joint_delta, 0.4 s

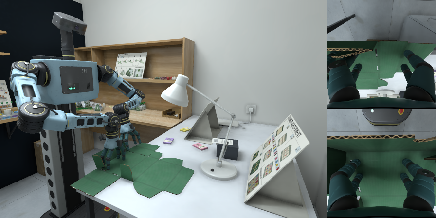R joints 54 23 -87 95 56 -82 -18, 394 -40 761, 0 0 -100, -2 100 0, 89, tips 19 -53 132, 19 53 131, -19 53 131, -19 -53 131. L joints 37 44 -76 122 28 -84 -14, 377 123 785, 31 1 -95, -2 100 1, 95, tips 19 56 131, 19 -56 131, -19 -55 131, -19 56 131. Torso joints 703. Base. Camera 1018 -640 1212, -48 85 -21, 87 49 1

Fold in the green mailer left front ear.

R493498495487494512495501t499503500i500503500m500497500r500502500 L552500561494640445448501t500500500i500500499m500499500r500500500 T499 B500500500
